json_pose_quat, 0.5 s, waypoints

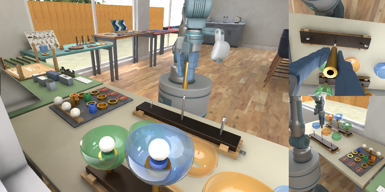R 280 324 256, 1 0 -100, -24 97 0, 21. Base. Camera 737 805 484, -43 -79 -44, -88 47 1
{"arm": {"position": [0.280, 0.324, 0.256], "rotation": [0.004, -0.118, 0.993, 0.000], "gripper": 0.021}, "base": [0.000, 0.000, 0.000]}

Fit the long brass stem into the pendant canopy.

{"arm": {"position": [0.274, 0.321, 0.153], "rotation": [0.005, -0.118, 0.993, 0.001], "gripper": 0.012}}
